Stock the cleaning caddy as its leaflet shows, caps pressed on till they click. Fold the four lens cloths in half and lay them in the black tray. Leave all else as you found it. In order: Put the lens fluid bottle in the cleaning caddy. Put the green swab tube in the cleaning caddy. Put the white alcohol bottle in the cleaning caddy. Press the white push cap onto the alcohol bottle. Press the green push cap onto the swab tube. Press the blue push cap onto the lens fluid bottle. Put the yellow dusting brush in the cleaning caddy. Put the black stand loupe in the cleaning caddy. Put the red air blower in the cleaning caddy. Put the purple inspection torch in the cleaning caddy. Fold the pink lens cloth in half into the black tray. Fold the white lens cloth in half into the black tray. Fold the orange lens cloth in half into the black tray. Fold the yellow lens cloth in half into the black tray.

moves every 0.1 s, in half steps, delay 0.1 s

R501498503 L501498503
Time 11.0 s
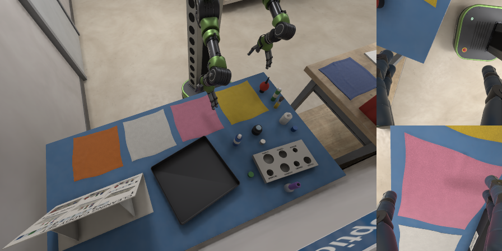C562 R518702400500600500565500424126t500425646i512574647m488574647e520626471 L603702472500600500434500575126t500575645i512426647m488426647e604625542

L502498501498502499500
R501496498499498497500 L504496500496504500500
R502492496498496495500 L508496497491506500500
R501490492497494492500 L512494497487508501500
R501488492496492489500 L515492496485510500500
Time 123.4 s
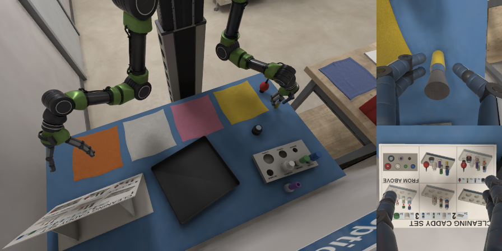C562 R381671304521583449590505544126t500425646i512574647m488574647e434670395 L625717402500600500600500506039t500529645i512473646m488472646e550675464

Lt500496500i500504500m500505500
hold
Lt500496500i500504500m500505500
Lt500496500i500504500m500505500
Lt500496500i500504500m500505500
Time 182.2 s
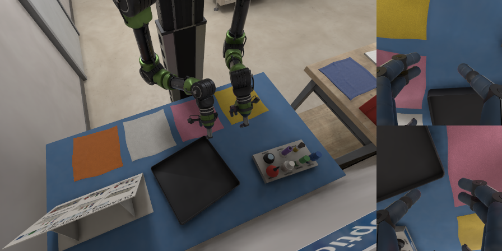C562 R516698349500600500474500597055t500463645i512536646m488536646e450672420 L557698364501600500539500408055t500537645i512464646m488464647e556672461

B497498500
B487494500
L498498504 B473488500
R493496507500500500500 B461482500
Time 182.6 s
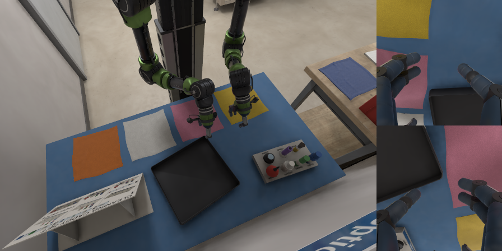C562 R513699352500600500474500597055t500463645i512536646m488536646e445672424 L554699367500600501539501408055t500537645i512464646m488464647e552672465

R489494511 B452478499
B448476499
B449476500
B454478500
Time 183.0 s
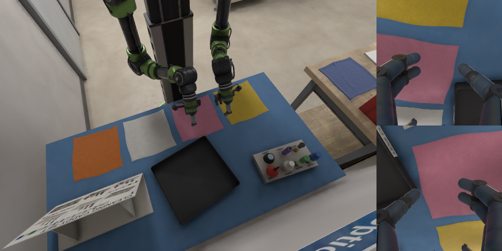C562 R493698371500600500474500597055t500463645i512536646m488536646e428672440 L534698385501600500539499408055t500537645i512464646m488464647e535672482

B463482500
B475488500
B488495500
hold
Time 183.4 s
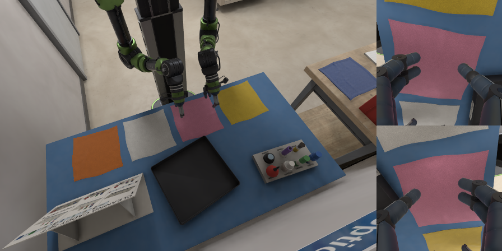C562 R483698379500600500474500597055t500463645i512536646m488536646e419672448 L524698393501600500539499408055t500537645i512464646m488464647e525672489

hold
hold
hold
hold
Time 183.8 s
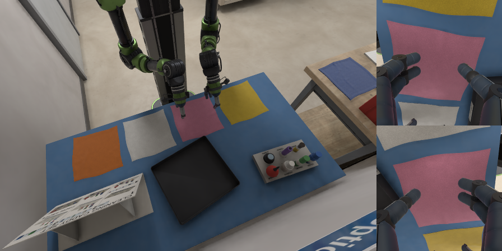C562 R485699378499600500474500597055t500463645i512536646m488536646e419672449 L526699392500600500539500408055t500537645i512464646m488464647e525672490

R496504506 L496502506
R498512504 L498512504
R500526502 L500528502
R500536502 L500538502
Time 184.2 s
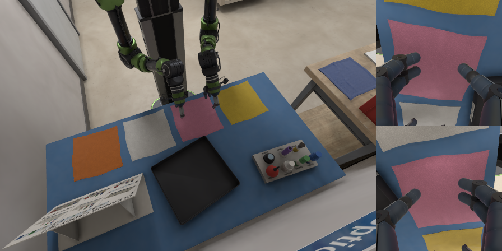C562 R484700379500600500474500597055t500463645i512536646m488536646e418672449 L525699393501600500539500408055t500537645i512464646m488464647e525672490

R500550504 L498548504
R498556506 L498556506500500500500
R497560508 L495560508
R498562506 L497562508
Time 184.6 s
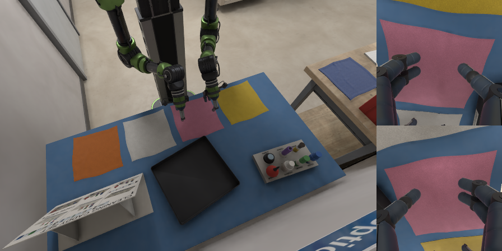C562 R484709379500600500474500597055t500463645i512536646m488536646e416671451 L525710394500600500539500408055t500537645i512464646m488464647e525672494

R498562506502500500500 L498560506
R498558504 L498558504
R498548504 L498550504500498502500
R498538504 L498540504
